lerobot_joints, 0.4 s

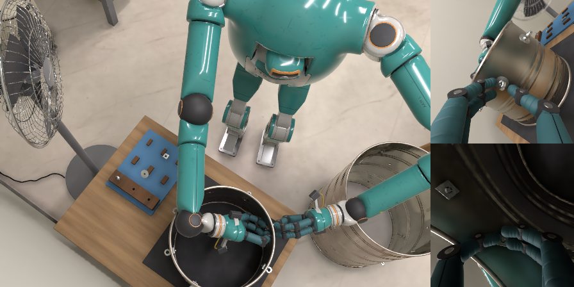R joints 88 8 -5 28 81 -89 132, 601 101 131, -24 87 -43, -54 -49 -68, 5, tips 0 -12 130, 12 7 128, -12 13 130. L joints 84 69 -99 93 62 42 44, 582 125 132, 50 -87 -1, -42 -23 -88, 18, tips 0 18 145, 12 -17 146, -12 -17 147. Torso joints 420. Base. Camera 821 -29 1253, -35 -7 -93, -30 95 4
{"right_j1.pos": 88.2, "right_j2.pos": 8.4, "right_j3.pos": -4.7, "right_j4.pos": 27.7, "right_j5.pos": 80.7, "right_j6.pos": -89.0, "right_j7.pos": 132.0, "right_grip.pos": 4, "right_thumb_x.pos": 0.0, "right_thumb_y.pos": -12.2, "right_thumb_z.pos": 129.6, "right_index_x.pos": 11.5, "right_index_y.pos": 6.5, "right_index_z.pos": 128.3, "right_middle_x.pos": -11.5, "right_middle_y.pos": 13.5, "right_middle_z.pos": 130.0, "left_j1.pos": 83.8, "left_j2.pos": 69.4, "left_j3.pos": -98.6, "left_j4.pos": 93.4, "left_j5.pos": 61.8, "left_j6.pos": 41.8, "left_j7.pos": 43.9, "left_grip.pos": 14, "left_thumb_x.pos": 0.0, "left_thumb_y.pos": 18.0, "left_thumb_z.pos": 145.1, "left_index_x.pos": 11.5, "left_index_y.pos": -17.1, "left_index_z.pos": 146.4, "left_middle_x.pos": -11.5, "left_middle_y.pos": -16.6, "left_middle_z.pos": 146.8, "t1.pos": 420.0, "forward.pos": 0.0, "left.pos": 0.0, "turn_left.pos": 0.0}

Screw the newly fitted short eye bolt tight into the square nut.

{"right_j1.pos": 87.7, "right_j2.pos": 8.2, "right_j3.pos": -4.9, "right_j4.pos": 28.9, "right_j5.pos": 80.4, "right_j6.pos": -88.7, "right_j7.pos": 132.8, "right_grip.pos": 0, "right_thumb_x.pos": 0.0, "right_thumb_y.pos": -5.5, "right_thumb_z.pos": 124.9, "right_index_x.pos": 11.5, "right_index_y.pos": 6.7, "right_index_z.pos": 128.2, "right_middle_x.pos": -11.5, "right_middle_y.pos": 9.4, "right_middle_z.pos": 130.2, "left_j1.pos": 84.7, "left_j2.pos": 69.2, "left_j3.pos": -100.0, "left_j4.pos": 93.5, "left_j5.pos": 63.1, "left_j6.pos": 42.6, "left_j7.pos": 58.6, "left_grip.pos": 5, "left_thumb_x.pos": 0.0, "left_thumb_y.pos": 12.8, "left_thumb_z.pos": 145.1, "left_index_x.pos": 11.5, "left_index_y.pos": -12.1, "left_index_z.pos": 146.3, "left_middle_x.pos": -11.5, "left_middle_y.pos": -9.0, "left_middle_z.pos": 146.8, "t1.pos": 420.0, "forward.pos": 0.0, "left.pos": 0.0, "turn_left.pos": 0.0}
